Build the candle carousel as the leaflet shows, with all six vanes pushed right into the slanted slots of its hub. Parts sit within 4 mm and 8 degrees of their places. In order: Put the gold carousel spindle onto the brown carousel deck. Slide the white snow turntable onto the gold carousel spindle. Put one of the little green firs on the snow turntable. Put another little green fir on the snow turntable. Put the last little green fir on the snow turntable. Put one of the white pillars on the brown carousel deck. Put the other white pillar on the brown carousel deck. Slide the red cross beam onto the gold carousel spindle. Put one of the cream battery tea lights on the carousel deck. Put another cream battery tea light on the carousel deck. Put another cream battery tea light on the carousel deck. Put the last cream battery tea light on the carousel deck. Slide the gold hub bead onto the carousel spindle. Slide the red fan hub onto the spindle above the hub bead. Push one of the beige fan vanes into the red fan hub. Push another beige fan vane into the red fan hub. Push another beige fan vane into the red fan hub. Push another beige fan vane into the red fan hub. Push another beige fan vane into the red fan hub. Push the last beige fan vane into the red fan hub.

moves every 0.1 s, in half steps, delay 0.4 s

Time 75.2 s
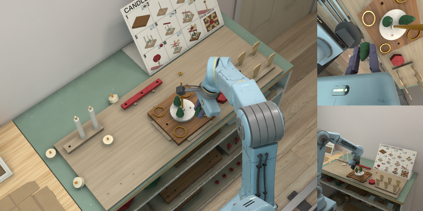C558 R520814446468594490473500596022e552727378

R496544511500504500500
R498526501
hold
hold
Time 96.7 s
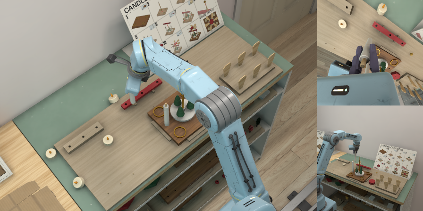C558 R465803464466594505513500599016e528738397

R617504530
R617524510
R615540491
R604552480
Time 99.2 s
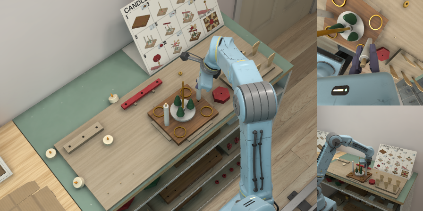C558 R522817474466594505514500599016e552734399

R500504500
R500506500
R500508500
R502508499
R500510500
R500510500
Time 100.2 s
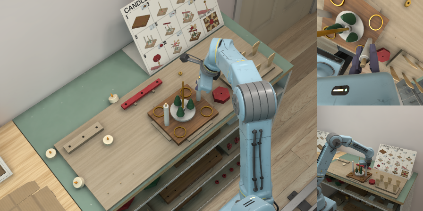C558 R522820474466594505514500599016e552734399

hold
hold
R500500500500500500500
hold
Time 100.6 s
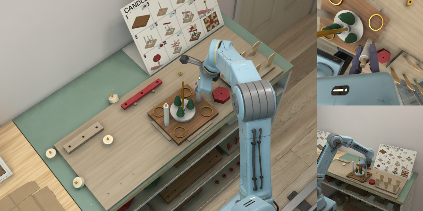C558 R522822474466594505514500599016e552735400

hold
hold
R500500500500500500514
hold
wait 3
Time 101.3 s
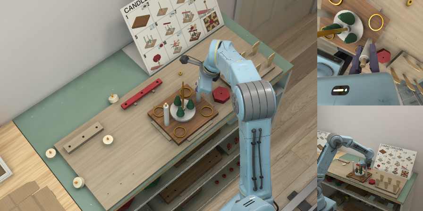C558 R522822474466594504514500599017e552735401

hold
R505490504
R511476504
R518456501
R520438500
R510432500500494500500
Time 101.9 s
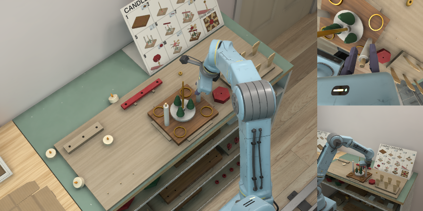C558 R522822474466594504514500599030e552735401

R488440504500488500510
R444462516500476500500
R400484525500466500500
R382506531500460500500
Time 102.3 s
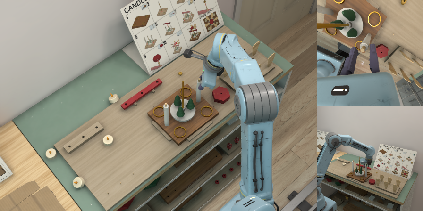C558 R525815474466594505514500599030e553733397

R381520529500456500500
R391542526500456500500
R396560526500456500500
R402574523501458502500
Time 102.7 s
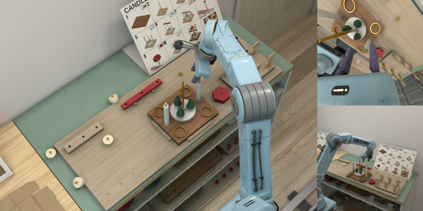C558 R518804477465594500500500600040e550735401

R410580522503460500500
R421580519502464499500
R430578517500468500500
R453566511500478500500
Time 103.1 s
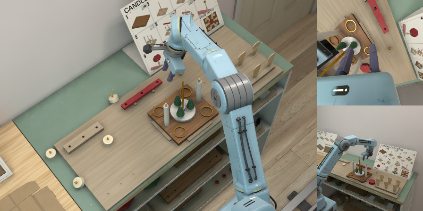C558 R490812484468594487464501593040e538748417

R481548505501490502500
R497524502501498502500
hold
hold
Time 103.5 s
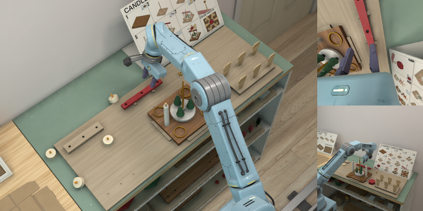C558 R474827488473594480441501581040e526766429

hold
hold
hold
hold
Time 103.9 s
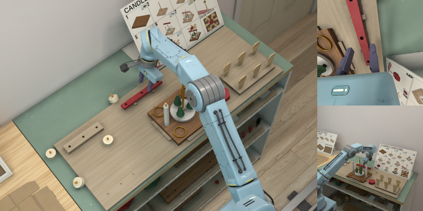C558 R469836489474594478436500577040e524770432

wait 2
R502518496
R502536493e509502505
R504542495
R504538495
R504528495
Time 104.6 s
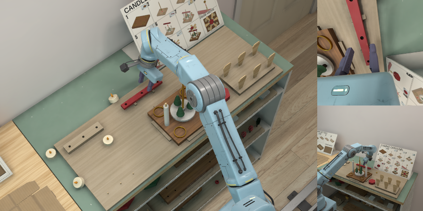C558 R470836489474594478436500577040e524770432

R503514498
R502504499
hold
hold
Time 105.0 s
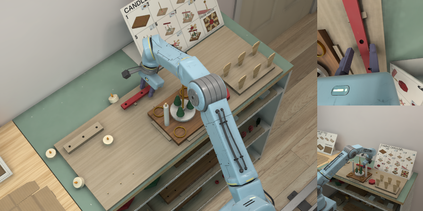C558 R470845487473594478436500577040e525771433

R500500500500500500460
hold
hold
hold
hold
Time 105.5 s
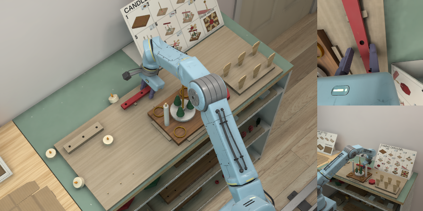C558 R471846487473594478436500577040e526771433

hold
hold
hold
R502480499
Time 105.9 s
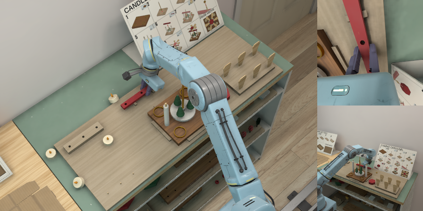C558 R471846487473594478436500577022e526771433

R505456496
R520432487
R539416475
R554404465
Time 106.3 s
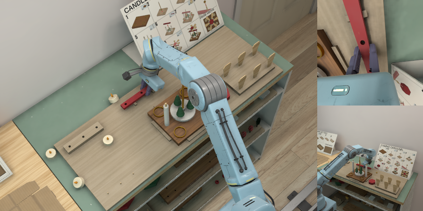C558 R471846487473594478436500577021e526771433

R560398460
R564394458
R564396458
R564396458
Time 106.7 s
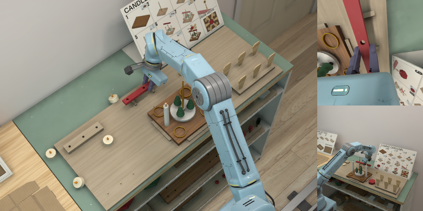C558 R474835485473594478436500577021e530762428

R565396457
R565394457
R564406458
R572446452
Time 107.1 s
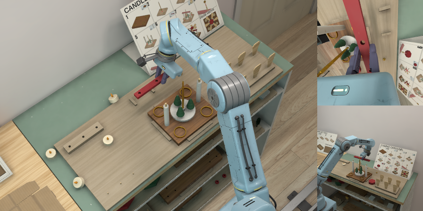C558 R488809475473594479436499577021e539746415

R576492451
R553524467
R523536484
R506524495
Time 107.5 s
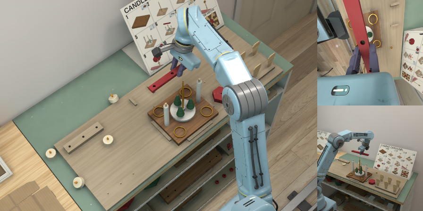C558 R502787466473594479436499577021e547736401

hold
hold
hold
hold
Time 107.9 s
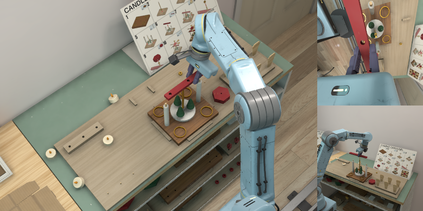C558 R514790458473594478436500577021e552731392

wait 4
R488504517e502510522
R476508531499500498500
R476514531
R482516516
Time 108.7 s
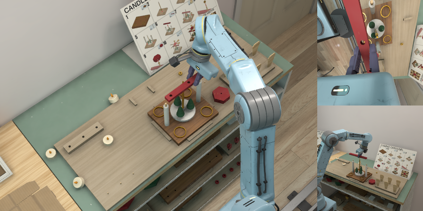C558 R514791458474594478436500577021e552731392

R493510508
hold
hold
hold
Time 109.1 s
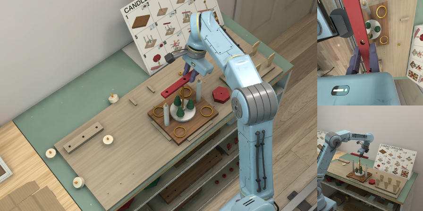C558 R510792463475594477436501577021e551734398

hold
R499504498
R497508500
R498508501
R501510502
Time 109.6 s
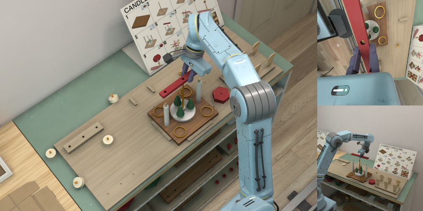C558 R509794464474594478436501577021e551735399

R502510499
R500510500
R500510500
R500512500
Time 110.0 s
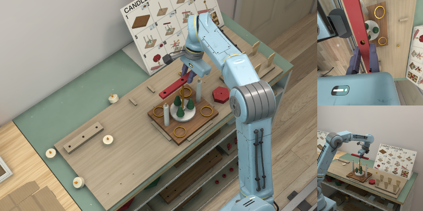C558 R509795464474594478436501577021e551735400

R500512500
R500512500
R500512500
R500510500
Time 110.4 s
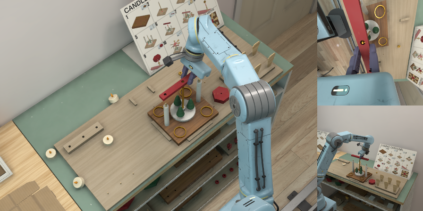C558 R509798464474594478436501577021e551735400

R500510500
R500510500
R500508500
R500506500
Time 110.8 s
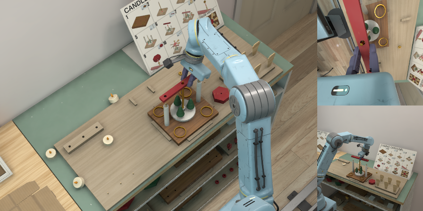C558 R509800464474594478436501577021e550735400

R500506500
R500508500
R500510500
R500510500
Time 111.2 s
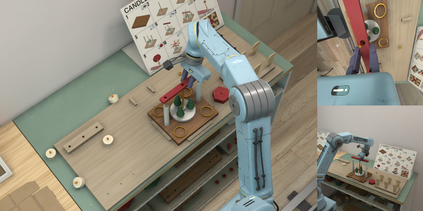C558 R509802464474594478436501577021e550735401

R500510500
R500512500
R501512502
R501512502
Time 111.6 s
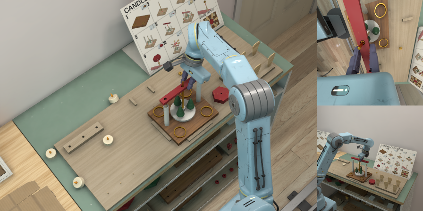C558 R509804464474594478436501577021e550736401

R500510500
R500508500
R500506500
R500506500
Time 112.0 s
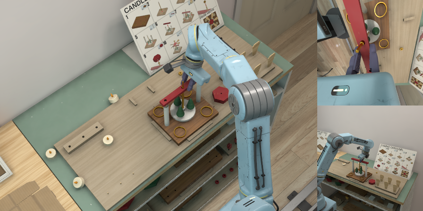C558 R509807464474594478436501577021e550736402

R500508500
R500510500
R500512500
R500512500
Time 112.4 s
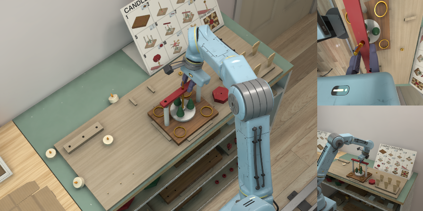C558 R509808464474594478436501577021e550736402

R500510500
R500510500
hold
R500500500
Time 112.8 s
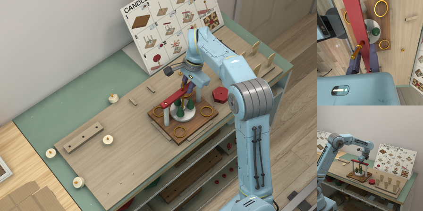C558 R509811464474594478436501577021e550736403

hold
hold
hold
hold
hold
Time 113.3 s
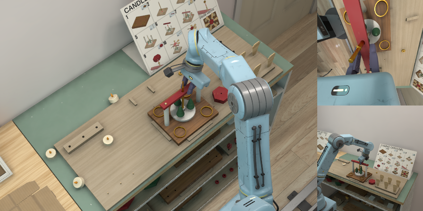C558 R509812464474594478436501577021e550737403

R500500500500500500513
hold
hold
hold
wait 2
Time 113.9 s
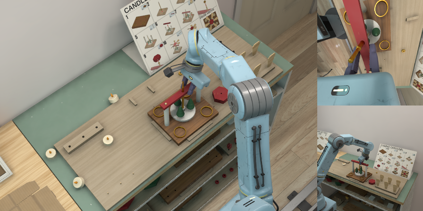C558 R509812464474594477436501577029e550737403

R502488506
R503474510
R504456512
R498446507500500500518
R461460490
R419480472
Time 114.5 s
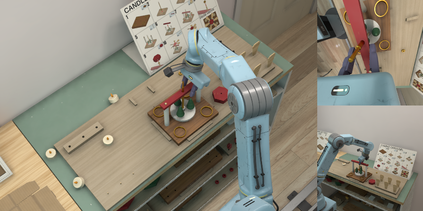C558 R509811464474594477436501577034e550737403

R395494460
R390500456
R390510456
R390520456
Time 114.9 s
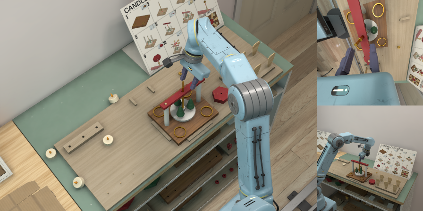C558 R507801465474594478436501577045e549736402

R393532457
R396542457501500502500
R402554462
R408560463
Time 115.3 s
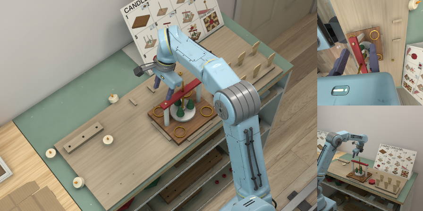C558 R486801457474594478436501577052e540737400

R406566464e448534518
R409570464
R418568470
R428566473
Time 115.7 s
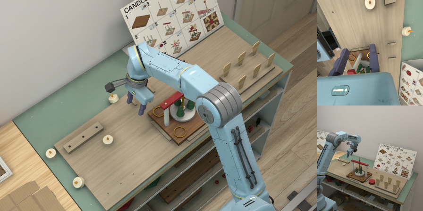C558 R460810447474594478436501577052e528741401

R456556483
R484542495
R497524500
hold
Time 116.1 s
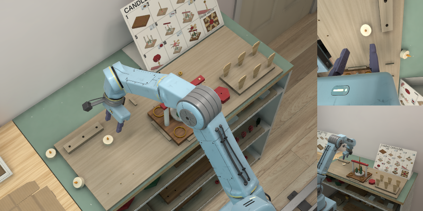C558 R443823440474594478436501577052e516749405

hold
hold
hold
R500500500
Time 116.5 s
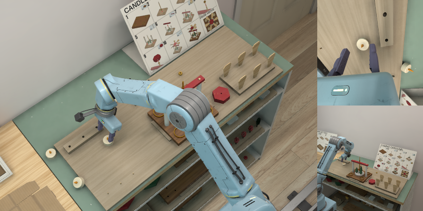C558 R434834437474594478436500577052e510753406

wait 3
R502518499
R505538496
R505546496
R502540496
R502528496
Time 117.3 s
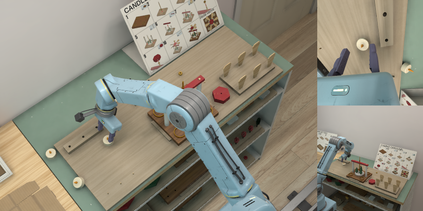C558 R434834437474594478436500577052e510753406

R503514498
R503506498
hold
hold
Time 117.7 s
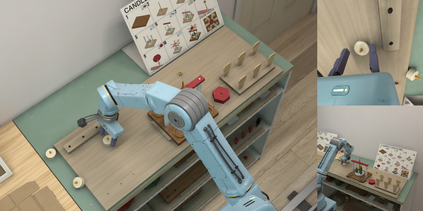C558 R435843436474594478436500577052e509756408

R500500500500498500460
R500500500500498500460
R500500500500500500460
R500500500500500500460
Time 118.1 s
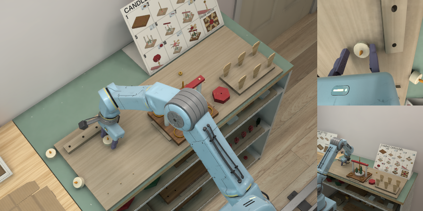C558 R436845435474594478436500577052e509756408

hold
hold
hold
hold
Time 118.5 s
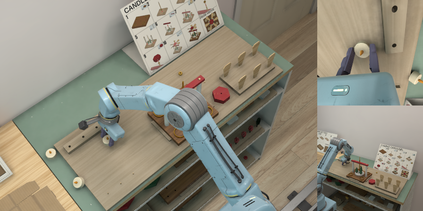C558 R436845435474594478436500576037e509756408

R501480502
R505462506
R532462531500492500500
R557472560500482500500
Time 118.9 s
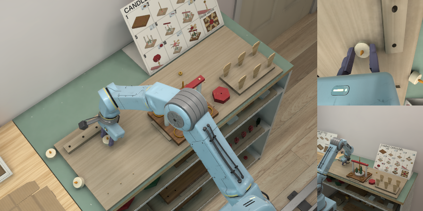C558 R436845436474594478435500576036e509756409

R574482579500476500500
R581488584500474500500
R584490589500474500500e545518551
R584488589500474500500e543524552
